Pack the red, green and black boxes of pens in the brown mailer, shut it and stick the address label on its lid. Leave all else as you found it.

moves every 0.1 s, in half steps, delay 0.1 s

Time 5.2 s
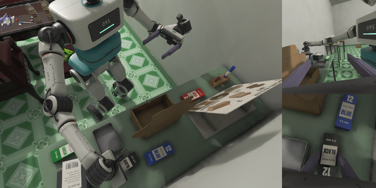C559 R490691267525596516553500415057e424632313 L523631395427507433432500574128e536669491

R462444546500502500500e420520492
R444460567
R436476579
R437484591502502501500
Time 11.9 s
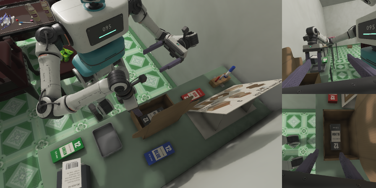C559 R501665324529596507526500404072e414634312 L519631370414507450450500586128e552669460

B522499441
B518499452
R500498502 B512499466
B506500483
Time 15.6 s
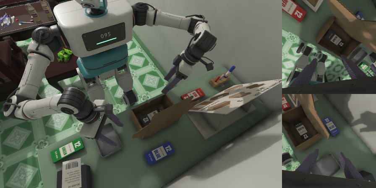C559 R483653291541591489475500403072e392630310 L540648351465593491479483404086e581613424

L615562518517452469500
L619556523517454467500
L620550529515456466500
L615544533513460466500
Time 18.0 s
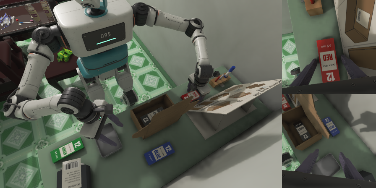C559 R483653291541591489475500403072e392630310 L593695364516598508543500410086e583623434

L500500500500500500500
hold
hold
hold
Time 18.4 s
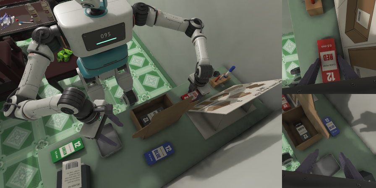C559 R483653291541591489475500403072e392630310 L593695364516598508543500410057e583623434

hold
hold
L498480500
L496458501
L482434502
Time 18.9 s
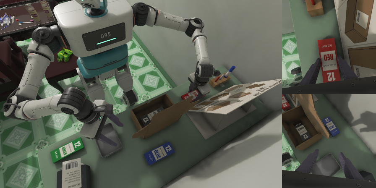C559 R483653291541591489475500403072e392630310 L593690364516598507543500410057e583622434

L464420504
L442420499500498500500e502468489
L424430491
L414448473
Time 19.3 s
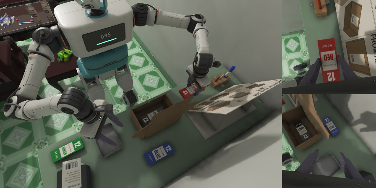C559 R483653291541591489475500403072e393631310 L581674364516598507544499410057e583616433

L411462453e486478431
Re496492501 L411470443500498502500e480460423
L410474441e474454424
L412476441500498500500e465450422
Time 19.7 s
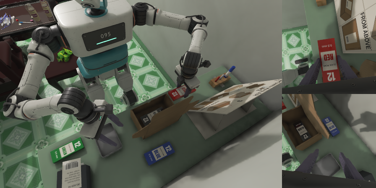C559 R483653291541591489475500403072e392630310 L562667353516598508545500410057e579609417

L412476439e459460421
L411484437e453476421
L413496436e448474426
L418506439498498500500e444482429
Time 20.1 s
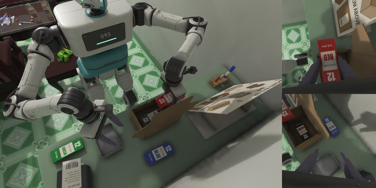C559 R483653291541591489475500403072e392630310 L545664341516598508545500411057e571603403

L425512444e446496437
L442516456e456506451
L462514470e467504467
L482508486
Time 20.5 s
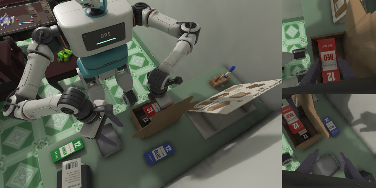C559 R483653291541591489475500403072e392630310 L530666330516598508546500411057e560601389

L495502495
hold
hold
L500514502
L500532502
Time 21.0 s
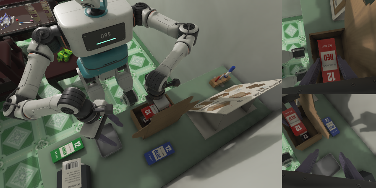C559 R483653291541591489475500403072e392630310 L529667329515599508546500411057e558601388

L498554500500498500500
L498568499
L498570500
L500562500500500500500
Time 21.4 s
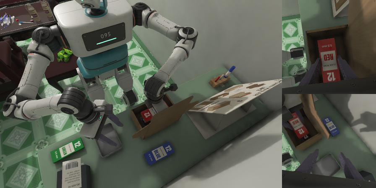C559 R483653291541591489475500403072e392630310 L529678329515598508547500412057e558607387

L500548500
L500534500500500500515
L500516500
L500504500
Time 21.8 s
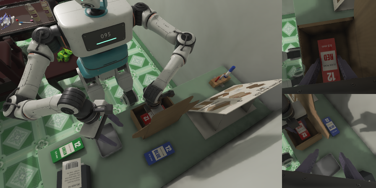C559 R483653291541591489475500403072e392630310 L529689329515598508547500412057e558612386

hold
hold
hold
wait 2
R481506496500494502514 L500478500
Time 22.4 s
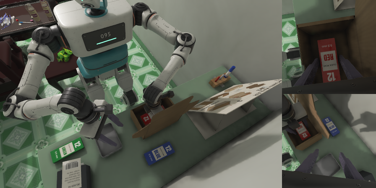C559 R483653291541591489475500403072e392630310 L529690329515598508547500412072e558613386

R455512494500486502500 L500454500
R428518490499478504500 L501424504
R407524489499470506500 L505410513500504500500
R396526487499466506500 L521416538500514498500
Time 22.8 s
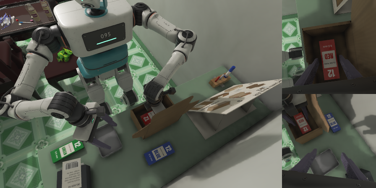C559 R472656290540592494487499401086e380631313 L529677329515598508546500411072e559605388

R392528486499466506500 L538436567501524496500
R390528487500466508500 L551460585501534494500
R390528485500464508500 L558478587498542492500
R390530485500464508500 L558484573498552490500
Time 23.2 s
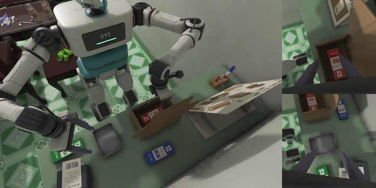C559 R451661287536593502510498400086e367630318 L536666342519598504531498405072e568600399

R390530487500464508500 L557484550500560490500
R392528486499466506500 L553482526499562488500
R400526487499468506500 L548482511499562488500
R422520490499476506500 L544482504497564488500
